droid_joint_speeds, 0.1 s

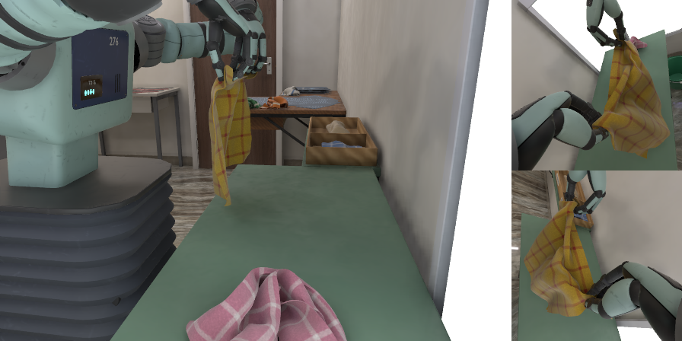R joints 91 54 -45 135 124 -115 101, 347 -60 265, -11 -9 -99, 79 60 -15, 0, tips 14 35 104, 18 46 105, 3 45 104. L joints 77 67 -30 139 129 -112 84, 348 133 267, -11 8 -99, -75 64 14, 0, tips 13 -35 103, 18 -47 104, 4 -47 104. Torso joints 225. Base. Camera 489 -668 297, -15 95 -29, 99 15 -1

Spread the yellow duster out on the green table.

[0.02, -0.01, -0.01, 0.00, 0.00, 0.00, 0.02, 1.00, 0.000, 0.000, 0.000, 0.000, 0.000, 0.000, 0.000, 0.000, 0.000, -0.01, 0.02, 0.02, 0.01, 0.02, 0.01, -0.01, 1.00, 0.000, 0.000, 0.000, 0.000, 0.000, 0.000, 0.000, 0.000, 0.000, 0.000, 0.000, 0.000, 0.00]
